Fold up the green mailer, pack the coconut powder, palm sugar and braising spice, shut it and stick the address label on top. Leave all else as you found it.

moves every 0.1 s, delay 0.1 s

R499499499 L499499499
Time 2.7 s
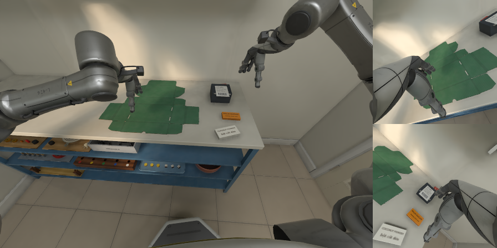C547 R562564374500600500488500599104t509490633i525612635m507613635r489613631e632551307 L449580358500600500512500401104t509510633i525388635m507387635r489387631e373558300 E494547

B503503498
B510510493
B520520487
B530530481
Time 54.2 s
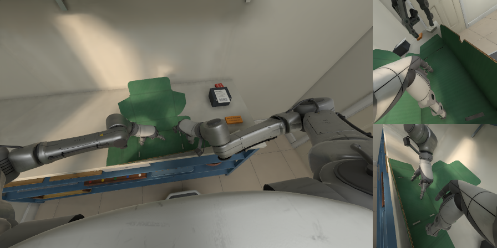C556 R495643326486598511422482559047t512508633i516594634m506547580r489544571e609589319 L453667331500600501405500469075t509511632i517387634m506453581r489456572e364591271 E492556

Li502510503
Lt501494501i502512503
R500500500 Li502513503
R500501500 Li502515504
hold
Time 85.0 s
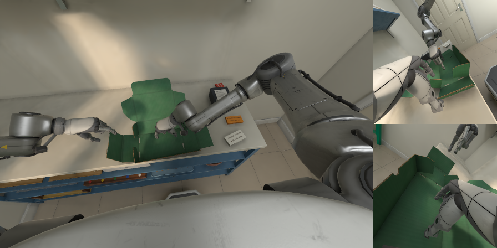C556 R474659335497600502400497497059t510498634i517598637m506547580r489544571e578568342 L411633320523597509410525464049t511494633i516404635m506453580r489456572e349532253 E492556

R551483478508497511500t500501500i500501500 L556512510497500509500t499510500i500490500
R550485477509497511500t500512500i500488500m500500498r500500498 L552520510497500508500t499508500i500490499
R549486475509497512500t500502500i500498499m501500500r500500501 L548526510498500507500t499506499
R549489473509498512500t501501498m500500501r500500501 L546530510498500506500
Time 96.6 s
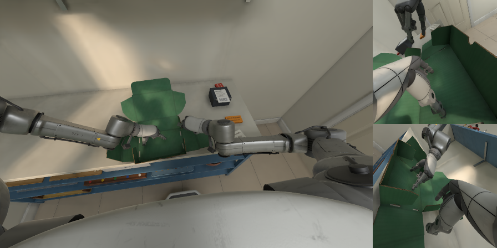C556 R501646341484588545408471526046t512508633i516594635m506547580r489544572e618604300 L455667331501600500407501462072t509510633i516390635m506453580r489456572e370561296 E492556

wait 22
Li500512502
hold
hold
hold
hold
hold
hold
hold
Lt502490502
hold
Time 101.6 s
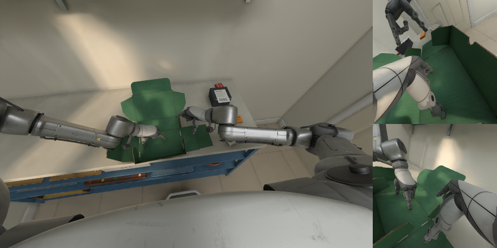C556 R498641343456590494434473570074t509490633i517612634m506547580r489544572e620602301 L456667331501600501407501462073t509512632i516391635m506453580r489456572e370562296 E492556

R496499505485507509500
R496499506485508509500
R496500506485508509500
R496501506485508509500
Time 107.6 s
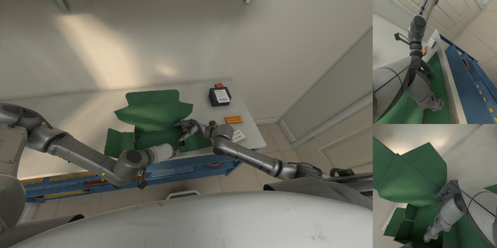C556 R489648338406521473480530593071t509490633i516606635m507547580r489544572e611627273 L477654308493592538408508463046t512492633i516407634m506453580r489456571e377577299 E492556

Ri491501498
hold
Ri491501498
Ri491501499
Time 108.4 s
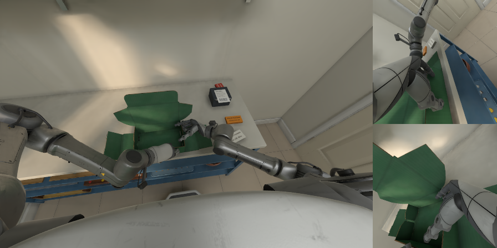C556 R490648338406521473480530593069t509490633i516603637m507547580r489544572e611627273 L477654308493592538408508463046t512492633i516406634m506453580r489456571e378577298 E492556

Li499499500
Ri491503497m500500501
hold
Li500499499
hold
Ri492504498 Li500500499
hold
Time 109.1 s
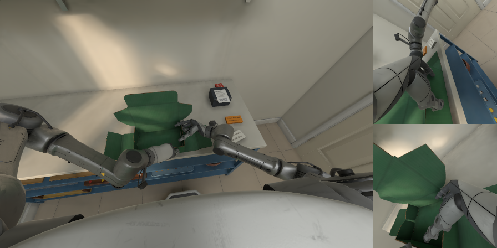C556 R489648338406521473480530593069t509490633i516602636m507547581r489544572e611627273 L477654308493592538408508463046t512492633i516406634m506453580r489456571e378577299 E492556

Ri492503498m500500499
Ri492504498
Ri492504498
hold
Ri492503498 Li500501500
Li500501501
R502509497498501501500
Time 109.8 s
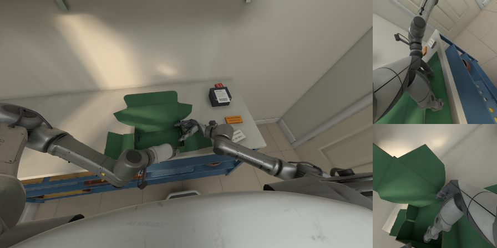C556 R489648338406521473480530593069t509490633i516602636m507547580r489544572e611627273 L477654308493592538408508463046t512492633i516406634m506453580r489456571e378578299 E492556

R502511497503502502500
R501513496506502502500
R501514496507502502500m500499500
R501514497508502502500
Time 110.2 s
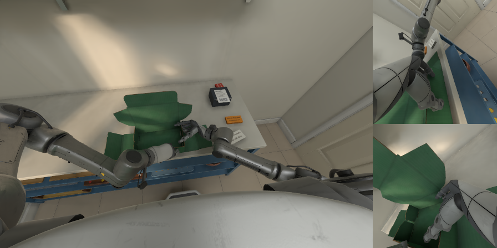C556 R489650337405521476480519596069t509490633i516603636m507547580r489544572e610628270 L477654308493592538408509463046t512492633i516407635m506453580r489456571e378578299 E492556

R502514498508502502500i492503498
R502512498504501501500
hold
Rm500501500
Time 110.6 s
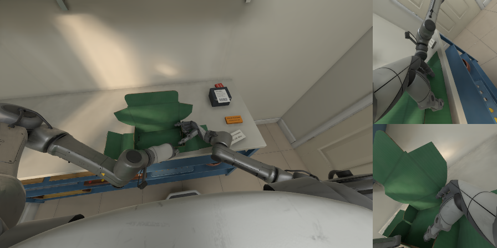C556 R489652337404521480481506598069t509491633i515604636m507546580r489544572e609630266 L477654308493592538408509462046t512492633i516407635m506453580r489456571e378578299 E492556

Ri494501499
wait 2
Rm500500501
Rt500498499
hold
Rm500501501
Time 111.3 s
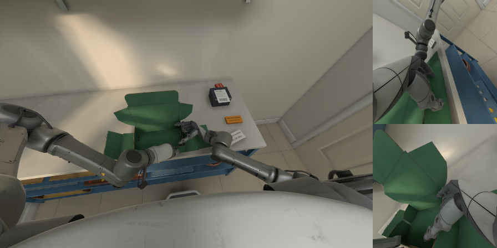C556 R489652337404522480481507598069t509491633i516605636m507547580r489544572e608631266 L477654308493592538408509462046t512492633i516407635m506453580r489456571e378578299 E492556

Ri495501498
hold
hold
Rt500500499i493501500
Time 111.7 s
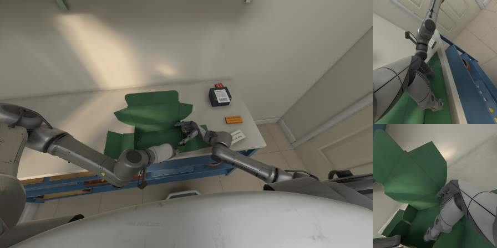C556 R489652337404522480481507598070t509489632i517603636m507547581r489544572e608631266 L477654308493592538408509462046t512492633i516407635m506453580r489456571e378578299 E492556

Rt500501500i493499500
Rt501503501i493500499
Rt501505502 Li500499499
Rt500503501
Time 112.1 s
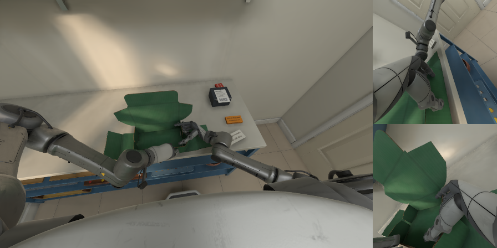C556 R489652337404522480481506598069t509491632i517604636m507547580r489544572e608631266 L477654308493592538408508463045t512492633i516407635m506453580r489456571e378577299 E492556

Rt500498500i492501498m500499500
L500500499
Rt500497499 L496500492
Rt500499500i492501499 L490499484500500499500t501499499i500502498
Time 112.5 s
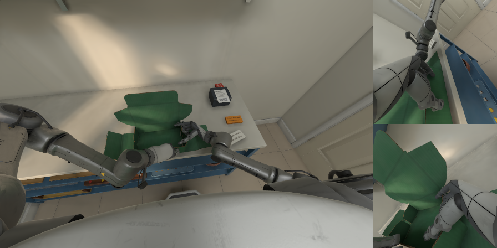C556 R489652337404521480481506598068t509491633i517603636m507547581r489544572e608631266 L477654308493592538408508463046t512492633i516407634m506453580r489456571e378578299 E492556

Rt500499500i492500499 L478497483498503493500t501495495i500506495
Ri492500499 L466495487496507488500t502492492i500508492e449474449
R501506499498501500500 L455492490495509485500t503491491i500504495e444465432
R501506499499501501500 L452489491494508486500t501496495i500504495e448471418
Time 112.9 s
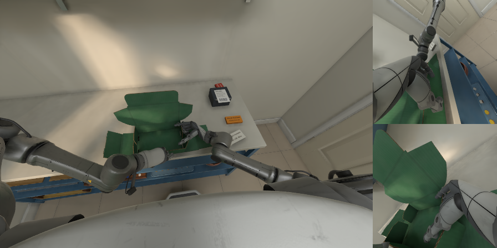C556 R489652337404521480481506598069t509489633i517603636m507547581r489544572e608630266 L469653302503593536407516466037t513486628i516413629m506453580r489456571e365574286 E492556

R502505499499500501500i492500499 L457488493494506490500t501498497i500504497e461482420
R502504499499500501500 L465488496496503494500e475493430
Rm500500499 L470488499497502496500
R502504499499501500500 L467486501496502496500t500497503i501505499m500500499r500500499
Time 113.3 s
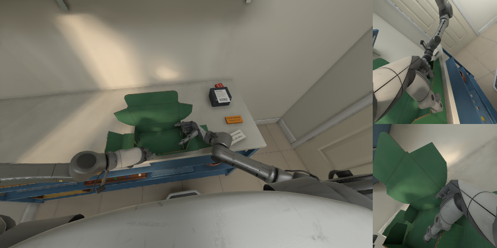C556 R490652337404521481481502598069t509490633i515604636m507547580r489544572e609630266 L453648299520594529408528473030t514481622i517418624m506453580r489456571e350565255 E492556

R502503499501501500500i495500499m500501500 L459480504496501495500t500500501i500500499m501500500r500501500
R502503499501501501500 L453474509496500494500t500500499i500499500r500500501
R502503499i496501499 L452474514497500495500m500500501r500500501
Ri497501499 L452477518497500496500
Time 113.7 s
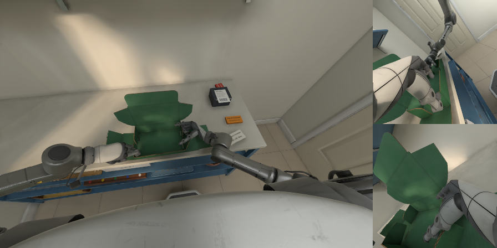C556 R490652337404522481481499598069t509490633i513604636m507547580r489544572e609631266 L437640300527594523409532473028t515480623i517419623m507453580r489457571e346566230 E492556

Ri498501499 L452482521497500496500
Ri499501500m500500501 L450488522497499496500
Ri499501500 L449496523498499496500
Ri499500500 L450503524498499497500
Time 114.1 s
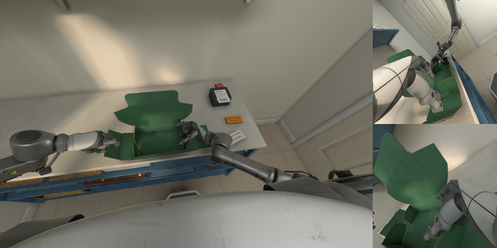C556 R490652337404521481481500598070t509490633i514604636m507547580r489544572e609631265 L417633307533593518411537471028t515480622i517419623m507453581r489457572e345559224 E492556

Ri499500500 L451508525498499497500
Ri499501500 L451513524498498497500
L452516523498498497500
Ri499500499 L462514519498499497500
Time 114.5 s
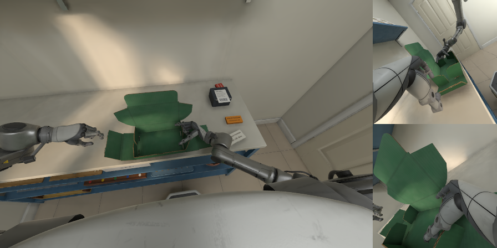C556 R490652337404521481481500598070t509490633i515605636m507547580r489544572e609631265 L396636317537591516414541469028t515480622i517419623m507453581r489457572e346564228 E492556

Ri499500499 L481507510
Ri499502499
Ri499506498 L501499499
Ri499508497
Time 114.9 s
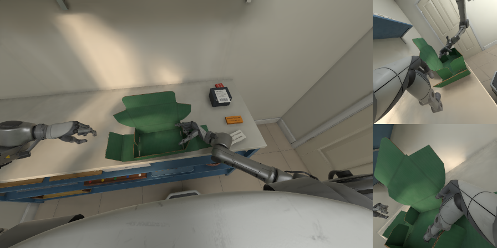C556 R490652337404521481481500598069t509490633i516603637m507547580r489544572e609631265 L387640321540590515416543468028t515481622i517419623m507453581r489457572e347569232 E492556

Ri499509497
Ri499509497
Ri499510497
Ri498509496
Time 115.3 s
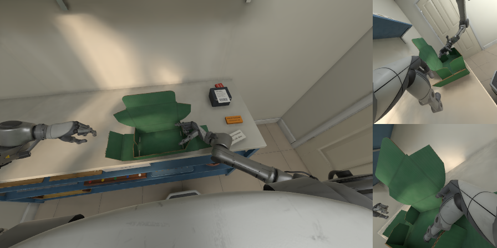C556 R490652337404521481481500598071t509490633i517607636m507547580r489544572e609631265 L386640321540591515415542468028t515481622i517419623m507453581r489457572e347569233 E492556

Ri498508497m500499500
Ri497506497
hold
Ri496500499
